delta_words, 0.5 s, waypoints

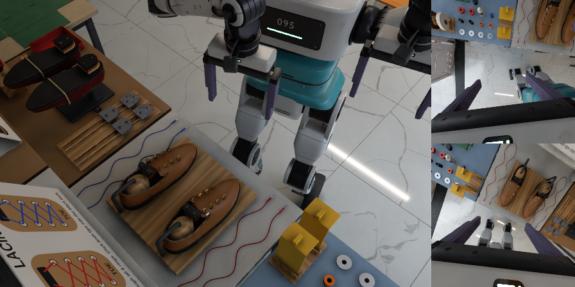R 26 683 583, -2 100 -1, -90 -1 43, 128. L 336 650 551, 0 100 0, -88 0 47, 128. Base. Camera 1071, -4 82 57, 100 4 0

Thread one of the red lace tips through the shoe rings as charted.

R left 59 down 83 away 17 tipnear 9 ccw 29 tipleft 7 close 61 L left 1
